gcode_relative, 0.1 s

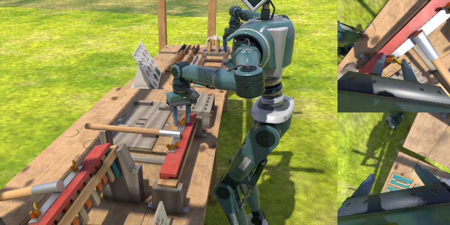R 266 -381 266, -1 0 -100, 64 77 -1, 110. L 235 415 155, 1 0 -100, 66 75 1, 43. Base. Camera -235 1397 703, 43 -80 -43, -89 -46 -3

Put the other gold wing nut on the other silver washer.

T2 G91 G1 X0.4 Y-0.3 Z-0.9 A0.0 B0.0 C0.0 S32.9
